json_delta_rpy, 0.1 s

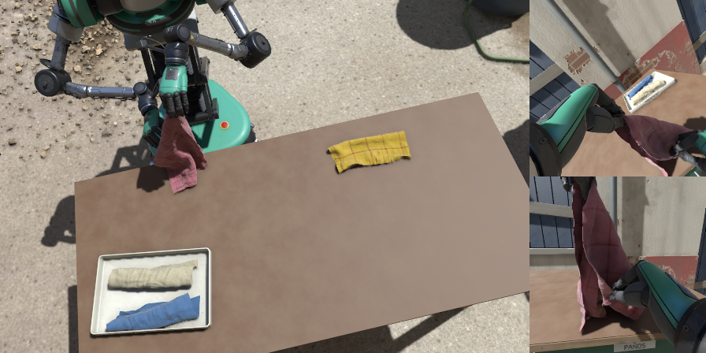R 524 -12 907, 67 50 -55, 74 -36 57, 0, tips 16 41 126, 22 52 126, 4 47 125, -13 47 122, -28 49 109. L 543 38 1105, 41 -14 -90, -87 24 -43, 0, tips 15 -38 126, 20 -52 126, 4 -51 126, -13 -46 122, -27 -49 109. Base. Camera 1298 234 2154, -42 2 -91, 20 98 -7

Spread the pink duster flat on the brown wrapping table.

{"right": {"position": {"x": 2.3, "y": -7.4, "z": 2.7}, "rotation": {"roll": -2.2, "pitch": -1.1, "yaw": 2.8}}, "left": {"position": {"x": 0.9, "y": 0.1, "z": 0.6}, "rotation": {"roll": -0.3, "pitch": 0.0, "yaw": 0.3}}}
